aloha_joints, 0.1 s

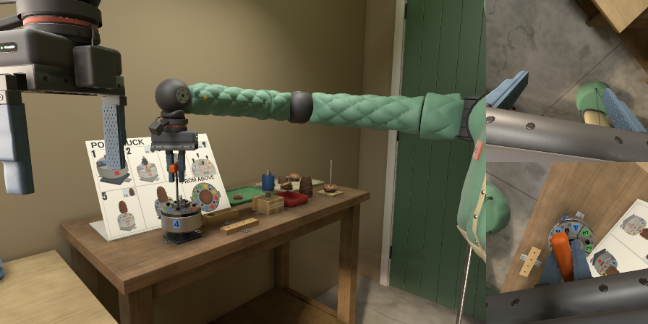R joints 95 16 -88 80 -87 93 141, 865 77 178, 0 0 -100, 98 22 0, 15. L joints -22 122 20 100 118 -80 19, 705 567 294, 0 0 -100, 0 -100 0, 110. Torso joints 628. Base. Camera 447 827 350, 30 -94 -16, -95 -30 -1
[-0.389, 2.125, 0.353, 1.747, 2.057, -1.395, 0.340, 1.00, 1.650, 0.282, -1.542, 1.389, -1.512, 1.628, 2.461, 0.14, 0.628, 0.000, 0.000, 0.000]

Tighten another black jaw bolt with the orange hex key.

[-0.389, 2.125, 0.353, 1.747, 2.057, -1.394, 0.340, 1.00, 1.650, 0.280, -1.534, 1.386, -1.515, 1.638, 2.111, 0.00, 0.628, 0.000, 0.000, 0.000]
